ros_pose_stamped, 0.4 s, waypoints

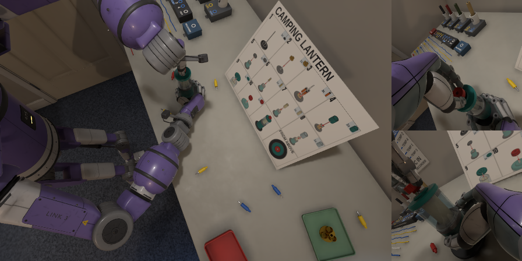R 521 -5 53, -1 95 -33, 100 1 0, 49, tips 16 14 124, 24 78 126, 6 78 125, -10 43 56. L 522 1 163, 0 0 -100, -28 -96 0, 18, tips 16 -30 124, 23 -63 125, 6 -64 125, -10 -43 55. Base. Camera 457 -393 681, 5 32 -94, 93 -37 -8
right_pose: {position: {x: 0.5211, y: -0.0052, z: 0.0526}, orientation: {x: -0.574, y: -0.578, z: -0.409, w: 0.412}}
right_gripper: {position: 0.0494}
right_thumb: {thumb_x: 0.0157, thumb_y: 0.0137, thumb_z: 0.1243}
right_index: {index_x: 0.0245, index_y: 0.0782, index_z: 0.1256}
right_middle: {middle_x: 0.0061, middle_y: 0.0780, middle_z: 0.1254}
right_ring: {ring_x: -0.0100, ring_y: 0.0429, ring_z: 0.0556}
left_pose: {position: {x: 0.5215, y: 0.0008, z: 0.1629}, orientation: {x: -0.990, y: 0.143, z: -0.002, w: 0.001}}
left_gripper: {position: 0.0182}
left_thumb: {thumb_x: 0.0160, thumb_y: -0.0303, thumb_z: 0.1239}
left_index: {index_x: 0.0234, index_y: -0.0627, index_z: 0.1251}
left_middle: {middle_x: 0.0060, middle_y: -0.0642, middle_z: 0.1249}
left_ring: {ring_x: -0.0099, ring_y: -0.0429, ring_z: 0.0555}
base: {forward: 0.0000, left: 0.0000, turn_left: 0.000}

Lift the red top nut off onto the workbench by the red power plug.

right_pose: {position: {x: 0.5207, y: -0.0056, z: 0.0502}, orientation: {x: -0.575, y: -0.578, z: -0.407, w: 0.412}}
right_gripper: {position: 0.0345}
right_thumb: {thumb_x: 0.0160, thumb_y: 0.0417, thumb_z: 0.1183}
right_index: {index_x: 0.0225, index_y: 0.0640, index_z: 0.1234}
right_middle: {middle_x: 0.0058, middle_y: 0.0640, middle_z: 0.1222}
right_ring: {ring_x: -0.0100, ring_y: 0.0422, ring_z: 0.0564}
left_pose: {position: {x: 0.5210, y: 0.0009, z: 0.1661}, orientation: {x: -0.994, y: -0.109, z: -0.001, w: 0.003}}
left_gripper: {position: 0.0030}
left_thumb: {thumb_x: 0.0157, thumb_y: -0.0437, thumb_z: 0.1199}
left_index: {index_x: 0.0225, index_y: -0.0569, index_z: 0.1231}
left_middle: {middle_x: 0.0058, middle_y: -0.0573, middle_z: 0.1222}
left_ring: {ring_x: -0.0098, ring_y: -0.0422, ring_z: 0.0560}
